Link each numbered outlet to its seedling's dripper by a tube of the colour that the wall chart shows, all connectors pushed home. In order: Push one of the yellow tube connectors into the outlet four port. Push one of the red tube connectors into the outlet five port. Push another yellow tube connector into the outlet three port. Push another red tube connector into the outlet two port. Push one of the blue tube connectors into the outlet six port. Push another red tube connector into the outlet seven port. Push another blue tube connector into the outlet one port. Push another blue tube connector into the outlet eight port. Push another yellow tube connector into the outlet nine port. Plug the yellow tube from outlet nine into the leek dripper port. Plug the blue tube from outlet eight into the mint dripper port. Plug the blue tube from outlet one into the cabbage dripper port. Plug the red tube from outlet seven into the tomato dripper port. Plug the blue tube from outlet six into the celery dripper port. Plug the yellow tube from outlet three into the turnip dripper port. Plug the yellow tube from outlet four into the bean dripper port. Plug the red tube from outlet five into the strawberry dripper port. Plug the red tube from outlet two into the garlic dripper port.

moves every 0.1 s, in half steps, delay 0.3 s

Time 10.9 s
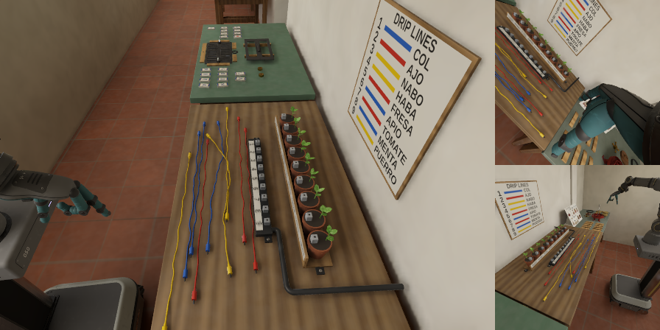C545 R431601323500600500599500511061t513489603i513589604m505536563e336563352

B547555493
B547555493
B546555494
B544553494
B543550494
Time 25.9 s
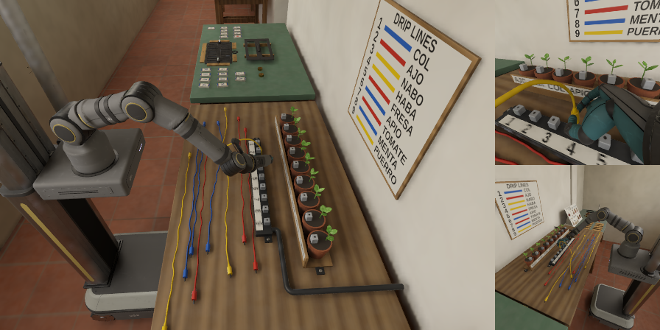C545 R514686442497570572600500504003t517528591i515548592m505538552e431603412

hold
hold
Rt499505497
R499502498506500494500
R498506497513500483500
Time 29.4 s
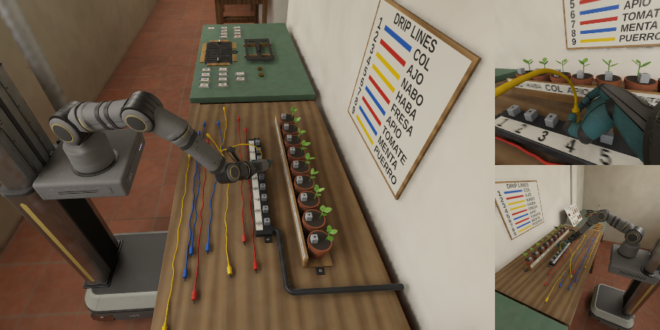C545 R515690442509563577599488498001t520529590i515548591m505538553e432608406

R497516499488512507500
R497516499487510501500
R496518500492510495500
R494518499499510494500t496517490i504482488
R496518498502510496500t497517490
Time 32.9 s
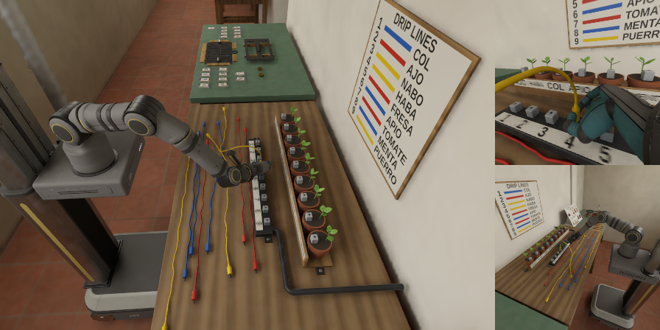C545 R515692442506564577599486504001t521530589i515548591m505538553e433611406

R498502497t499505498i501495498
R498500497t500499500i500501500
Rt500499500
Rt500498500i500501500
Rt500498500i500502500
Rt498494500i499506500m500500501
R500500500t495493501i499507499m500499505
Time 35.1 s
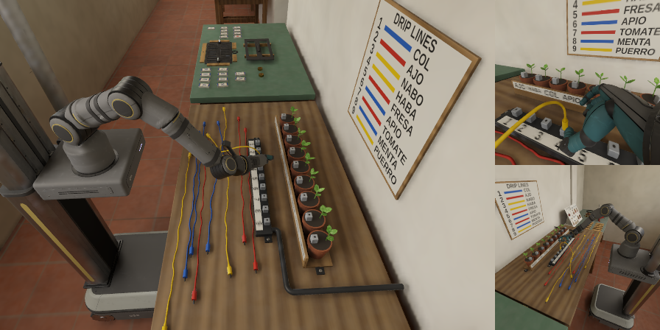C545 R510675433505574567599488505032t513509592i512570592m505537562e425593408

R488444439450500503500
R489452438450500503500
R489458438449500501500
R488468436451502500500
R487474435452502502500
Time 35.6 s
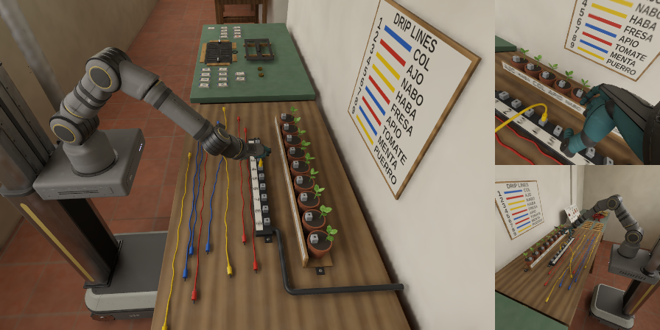C545 R507662420504593537599492508033t513508592i513571592m505537562e416580415

R487482435452502502500
R489486434452500502500
R489494434450500503500
R488498432450500503500
R487506430450502503500
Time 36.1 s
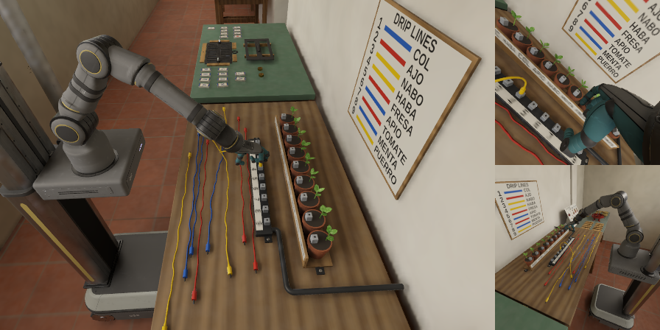C545 R505658405504600502599496510033t513509592i513571592m505537562e411575420

R487512430452502502500
R488520432452500502500
R488528432452500502500
R488538432450500503500
R488546432449502501500
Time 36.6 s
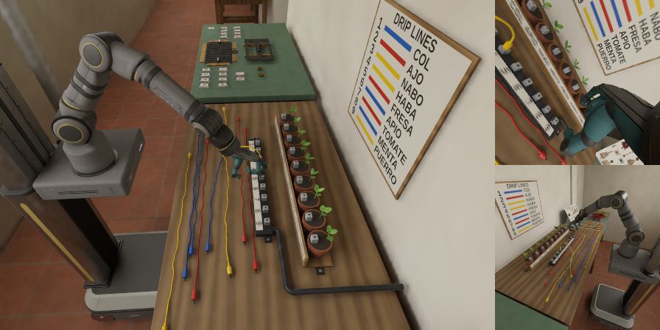C545 R502659390502595467600501510033t513509592i513571592m505537562e412576426

R489554434449502501500
R489562434451502500500
R488570432456500502500
R488576432461500501500
R491570440474500500500
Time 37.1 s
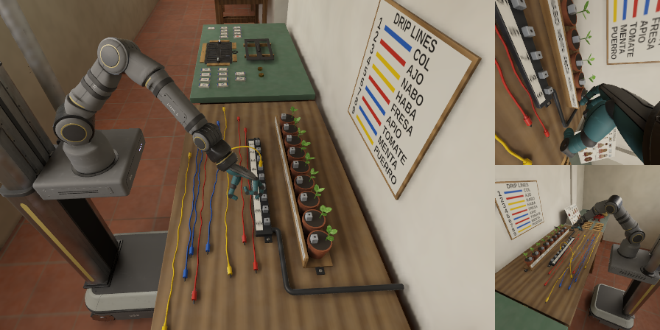C545 R500668375501577436600505508033t513509592i513571592m505537562e419584435

R495560454486500500500
R498538471
R499520487
hold
hold
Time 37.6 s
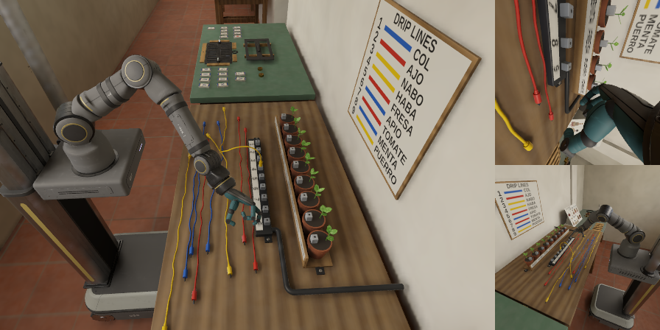C545 R498681363500564423600507506033t513509592i513571592m505537562e428596436

hold
hold
hold
R501500497
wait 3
R496514500e503502493
R492532503501500497500
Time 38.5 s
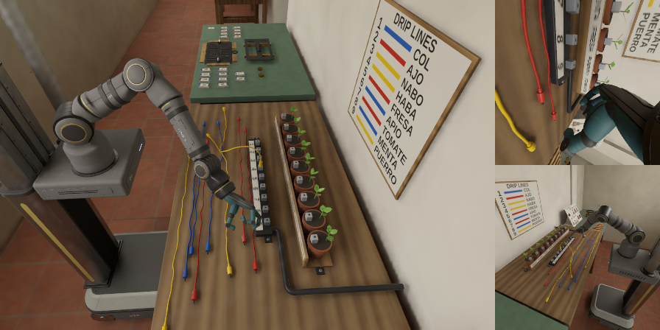C545 R498682362501564423600507507033t513509592i513571592m505537562e428597435

R485552507500502496500
R484566508500502493500
R484570508499502491500
R487566506502500492500
R492554503500500493500
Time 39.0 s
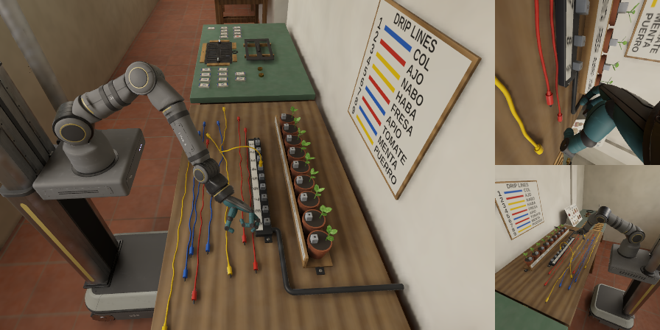C545 R496689363501564423600505506033t513509592i513571592m505537562e430600434

R494540501
R484524501
R471512499
R461504498
R458500498
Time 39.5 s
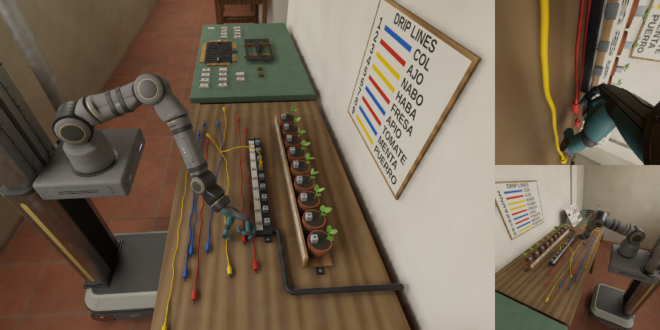C545 R494700364504564423600500505033t513509592i513571592m505537562e433607434

R470500498
Rt501499500
hold
hold
R500498500
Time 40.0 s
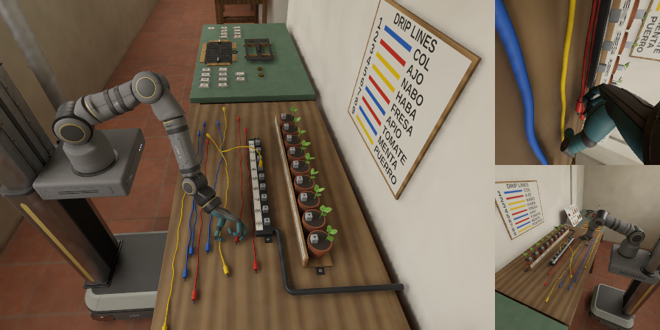C545 R487700364504564423600500506033t512509592i513571592m505537562e432604433

hold
hold
R502492499
R504478500501500502500
R510458496500500504500
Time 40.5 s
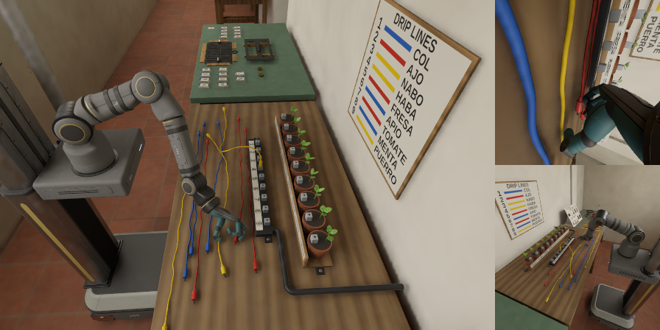C545 R487700364504564423600500505033t513508592i513571592m505537562e432604433

R515440493501500506500
R520428490500500507500
R523422488500500507500
R520432487500500507500
R516450488
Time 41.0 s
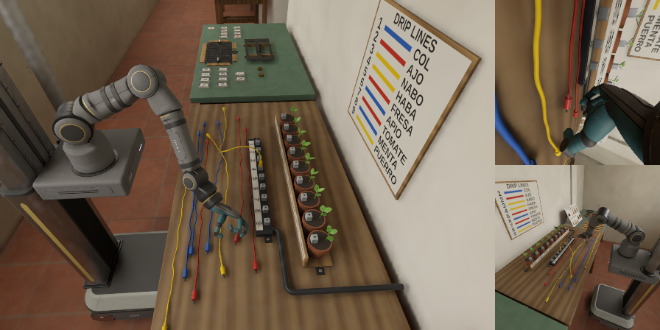C545 R489692363502564424600503506033t513508592i513571592m505537562e429598433

R511472491499502503500
hold
R502496499
hold
hold
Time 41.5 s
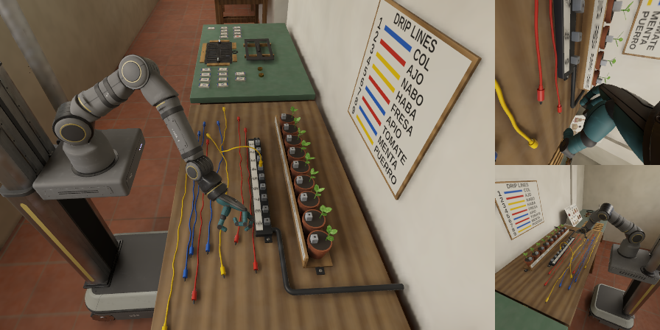C545 R492682361500564423600507505033t513508592i513571592m505537562e426594434

hold
Rt500504499i500496499
Rt501509499i501491499
Rt501512499i501489500
Rt501510499i501492500
Ri501495500
Rt499498500i500498499
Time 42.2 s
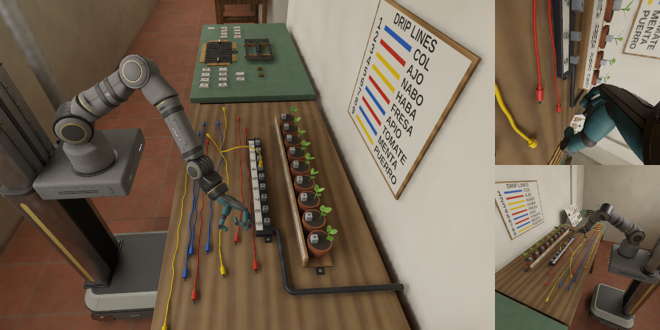C545 R492682361499564423600507505022t514515591i513563592m505537562e426594434

Rt500503498i502492496m500500498
Rt500498500i500498500m500500501
Rt501502500i500500501m500500501
Rt500505499i500496500m500499500
Rt500501500i500501500m500500501
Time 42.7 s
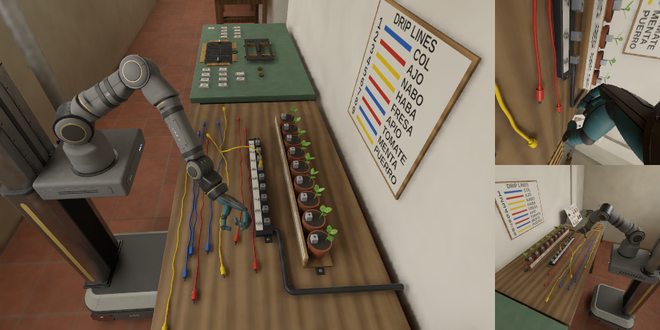C545 R492682361499564423600507505012t514521590i515555590m505537561e426594434

hold
Rt500498501m500500501
hold
hold
R500516504501506502500
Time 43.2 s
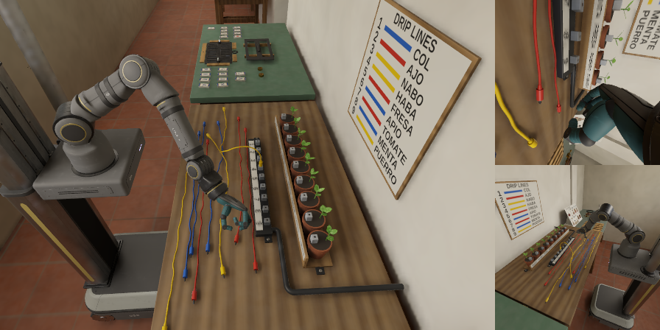C545 R492682361499564423600507505011t514522590i515556591m505537563e426594434

R502534511501514502500
R502558518501524502500
R504568521500530500500
R504572518499526498500
R504566514499518498500
R503556508499510498500
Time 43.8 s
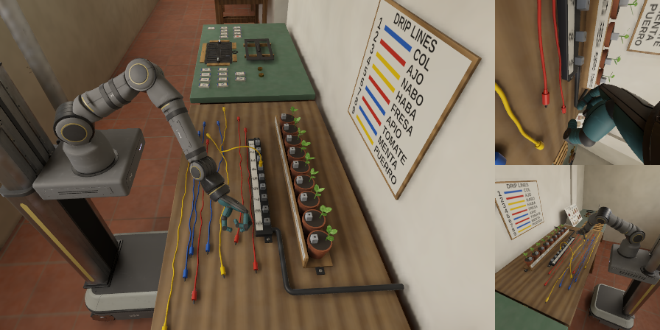C545 R492688363492565424600508496012t514522591i515557591m505536563e430606443

R501542502
R500524500
R499510498
hold
hold
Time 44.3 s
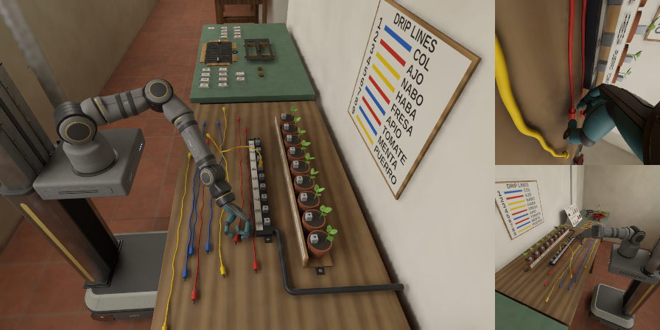C545 R492700365484564425599507485012t514522591i515557591m505536563e430624451

Rt500505500i500496501
hold
R499504498
Ri501495500
Rt501502500i501495500
Ri501495500
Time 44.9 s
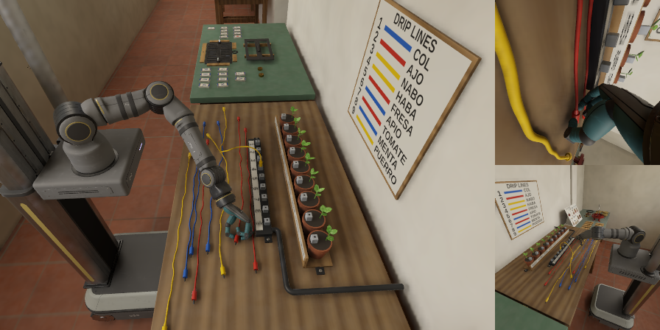C545 R493701365484564425599506485007t514525591i514555592m505536563e430624451

Rt500502500i500495500
Rt500500499i501495500
Rt500499499i500499499
Rt501501498i501497498m500500498
Rt501504498i501495497m500500497
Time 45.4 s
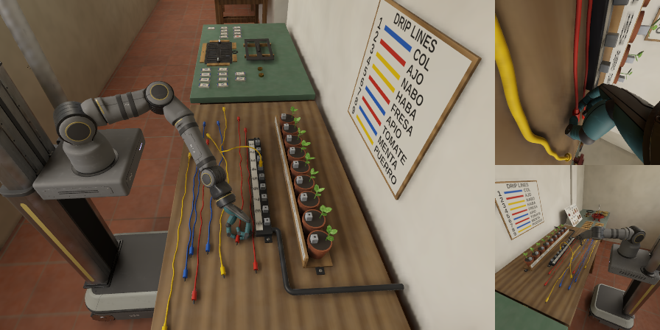C545 R493701365485564425599506485003t515528591i515551592m505536563e430624451

Rt500505498
Rt500505498i501494498m500500497
Rm500500497
hold
Rm500500497
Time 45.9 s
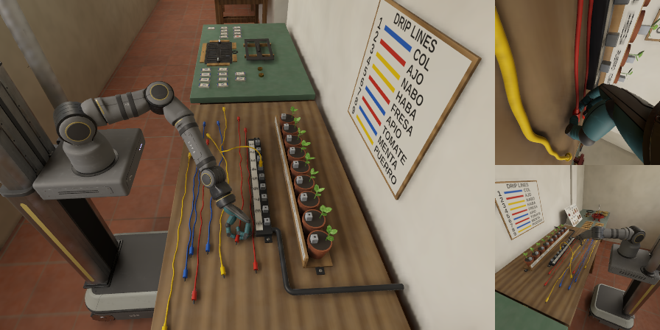C545 R493701365484564425599506485003t515528589i515550591m505536560e430624451

hold
hold
R497484499t501508497i502491496m500500498
R497462499501500502500t501510496i502489495
R501430502512500500500t501511495m500501498
R503412508526500496500t501508497i501492496
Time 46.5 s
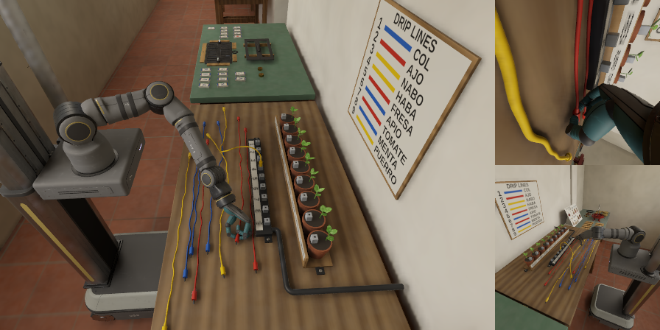C545 R493701365484564425599506485002t515528590i515550591m505536555e430624451

R508406516537502491500t500505498i501495498m500501499
R511410526543502490500i501494497
R515420535546502490500t500507497i501493496
R517428542547500489500t501508497i502492496e459408438
R517438546549500491500t501509496i502491495e460426445
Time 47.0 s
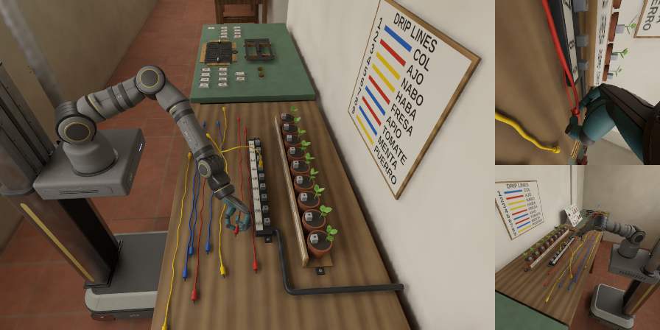C545 R493686367486575435599506485003t515528590i515549592m505538553e427600443

R518448548550500490500t501510495i502490494e464442447
R519456552549500491500t501511494i501489493e469454451
R518466555549500488500e475464452
R519472557547500489500t501510495i502490494e479472454
R519478557549502488500t501509496i502491495e482478457
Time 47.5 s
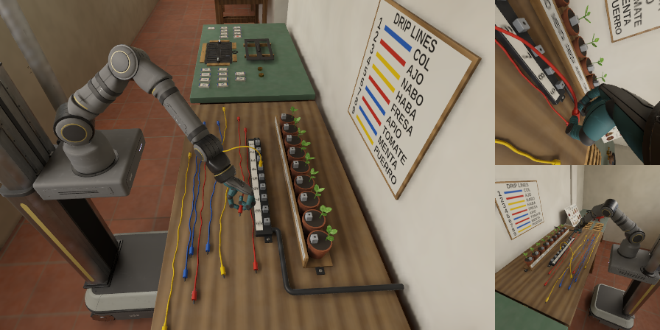C545 R497673378492593464599504486003t515528590i515549592m505538553e419584431

R520482558547502489500t501508497i502492496
R518488559549502488500t501509496i502491495
R518492559547500489500t501510495i501490494
R518494559550500490500t501509496i501491495
R519498561549500491500t501510495i502490494
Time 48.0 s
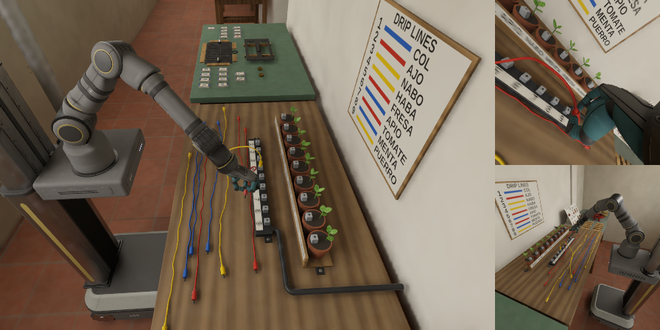C545 R501668392500600501599500486003t515528590i516549592m505538553e416580423

R519500564549500488500t501511495i502489494
R520502565547500489500
R520504565549502488500
R521508567547502489500t501509495i502491494
R523514571547502489500t501510495i502490494
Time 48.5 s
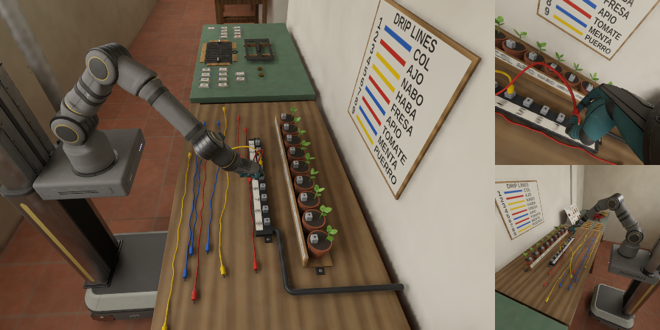C545 R505668405507594532599498486003t515528590i515549592m505538553e416581416

R527524573547500489500t501511494i502489493
R533536571547500489500
R536558560537500491500
R533576545525500494500
R521578527
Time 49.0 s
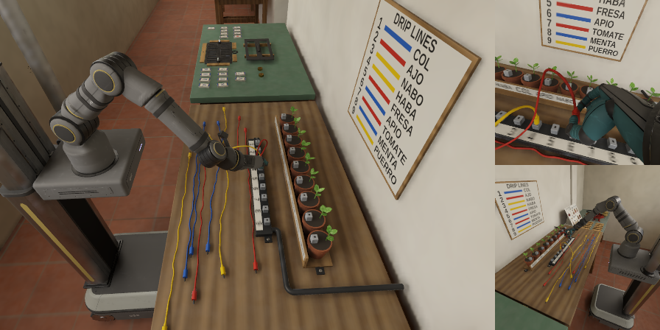C545 R510670421513577562599496484002t515528590i516549592m505538553e422587411

R512568511
R505542504502502499500
Rt501507497i499492495
Rt501504499i499495497
Ri499495497
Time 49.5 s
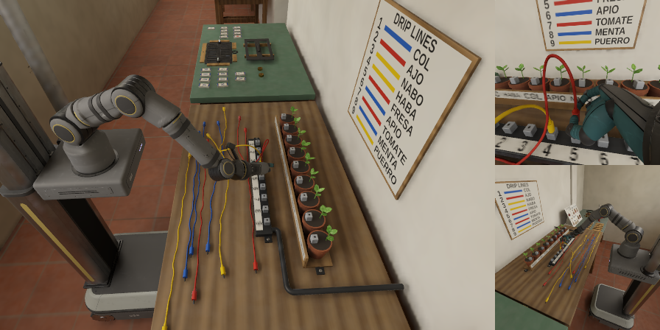C545 R515684429516567572598495483002t515528590i518549592m505538553e429600409

R497500499
hold
hold
hold
R500504500489500502500
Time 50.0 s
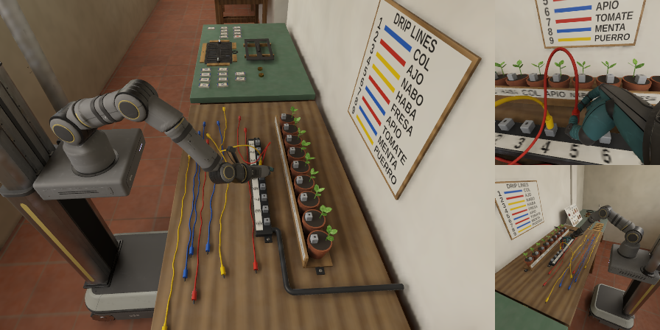C545 R515685429516567573598495483003t516528591i515549591m505538553e429600409

R498510501482500504500
R499514503
R498514501490500504500e503502517
R500514500
R500512500
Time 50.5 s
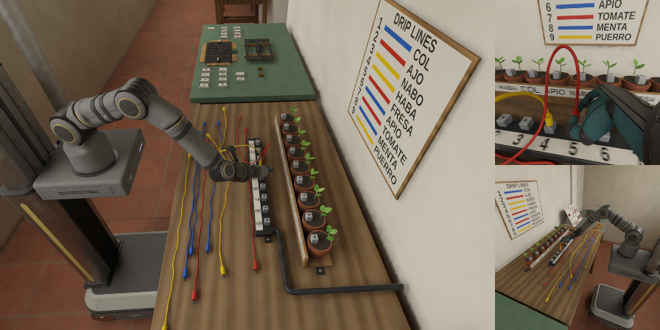C545 R515687429515572568598495483003t516528591i515549591m505538553e429599410

Rt500506497i501494497
Rt500507497i501493497
Rt500509496i502492496
Rt500510496i502491496
Rt500511495i502490495
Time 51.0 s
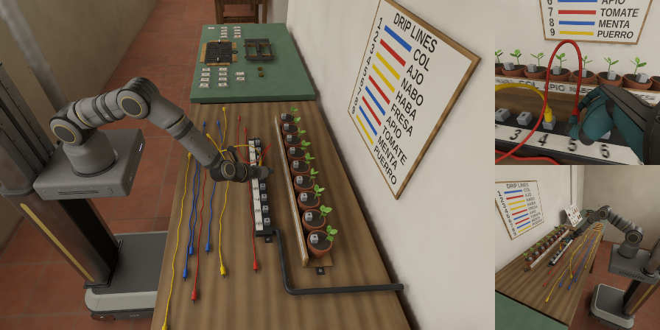C545 R515689429515573567598496483003t516528590i515549591m505538553e430600412

Ri501489494
hold
R500506500499500498500t501516491i502485490
R497510499497500495500t501519489i503483488
R497514499494500494500i504482488
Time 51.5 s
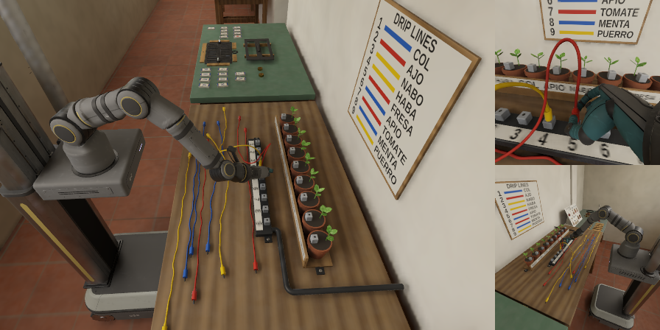C545 R515689429515573567598496483003t516528590i516549591m505538553e430600412

R498514501493500497500
R499514503493502497500
R497516502494504494500
R496516500497508492500
R496518500505508492500
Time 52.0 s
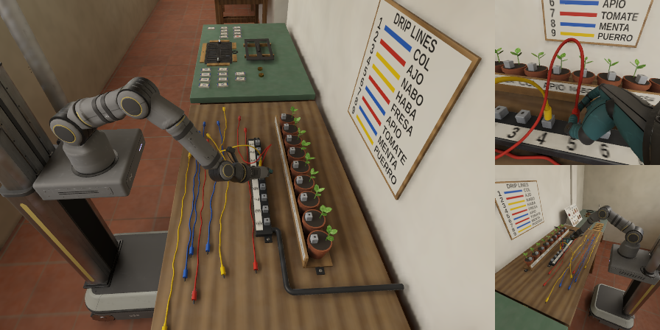C545 R515690429517575564598492483002t517528590i515549591m505538553e430600412

R497518499510510496500
R497518499510510505500
R500518500507510512500
R500514500500510514500
R499512503493512511500
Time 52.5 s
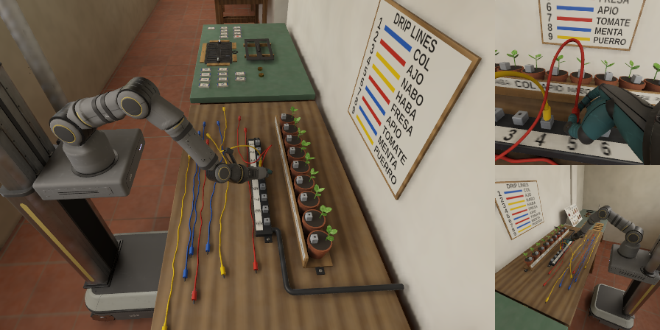C545 R515691429524572565597488477002t518528590i515549591m505538553e430601412

R499514503487512506500
R498516504488510500500
R498516504495510496500
R497516502501510494500
R497516502503510498500
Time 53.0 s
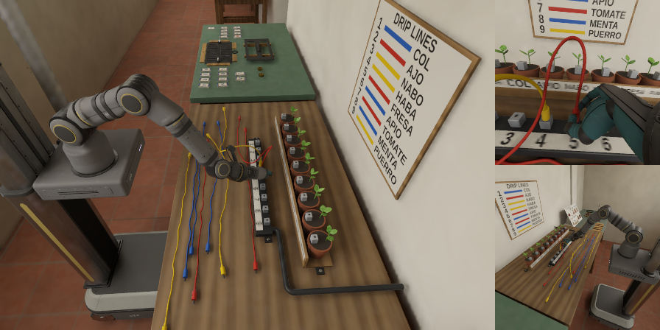C545 R515691429526576560595492470002t518528590i515549591m505538553e430599415

R497516502504510502500
hold
R498516501
hold
R498516501501500502500
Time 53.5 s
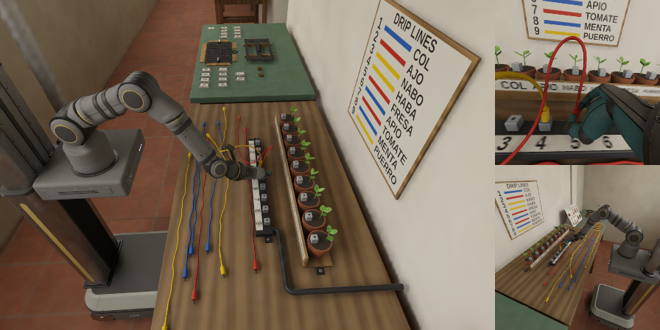C545 R515691429531574559593490464002t518529590i515549591m505538553e430598417

Rt498518489
hold
R498514501t499514493i503486492
R497508499t499505498i501495498
R497502499t500499500i500501500
R498500501t500498500
R497496499t500497500i500501500
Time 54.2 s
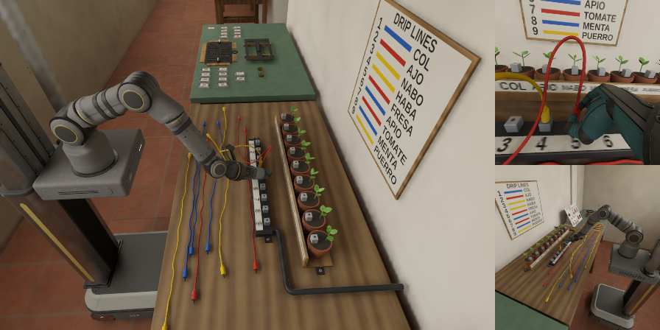C545 R515691429531574560593490463002t518529590i515549591m505538553e430599417

R493482488t500497500i500502500
R485464476t499495501i499506500m500500501
R475434468500498500500t498496501i499506500m500499505
R468410471501496502500t497497500i499504500m500500505e451430474
R464392487502488503500m500500505
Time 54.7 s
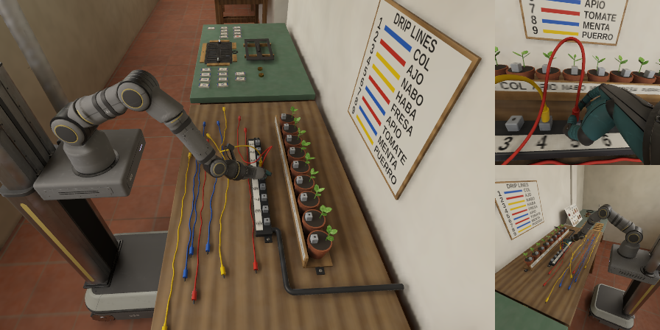C545 R514689428531574559593491463008t518525590i515553591m505538553e428596416

R462384507503480505500m500500505
R459384533503474505500
R455392549504470507500
R448412568504468507500m500500501
R439436583505468508500
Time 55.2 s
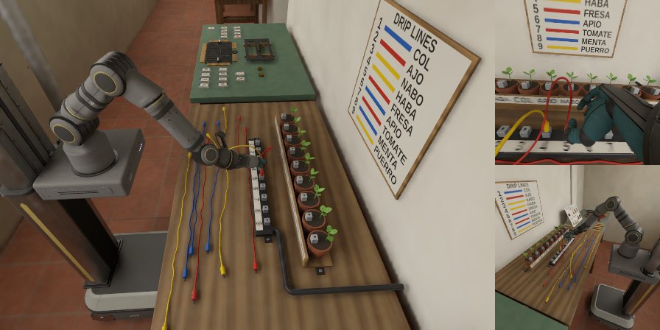C545 R507668426524574563596493472013t515522590i514557591m505537561e416581412

R432462595505468508500
R430480596504472507500
R438492586503476505500
R449496570502482503500
R468498544502488503500
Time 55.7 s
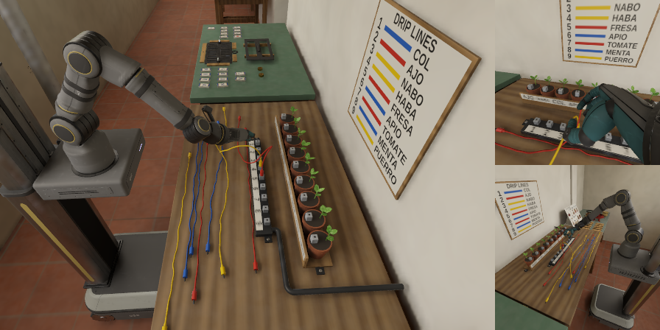C545 R493655443506573568600498492013t515522590i514557591m505537562e405572416

hold
hold
hold
hold
B500501500
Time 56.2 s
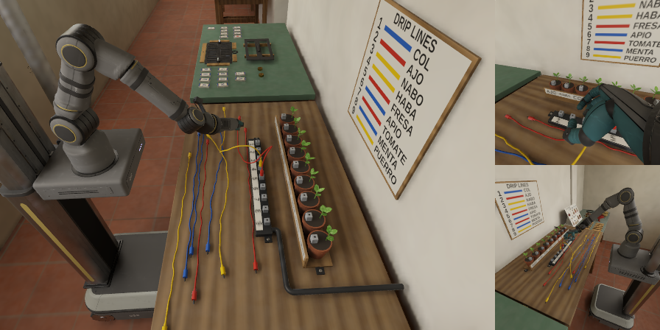C545 R486654453499572569600500501013t515522590i514557591m505537562e402570418

B498509500
B496520500
R498500504 B495526500
B496521500
hold
hold
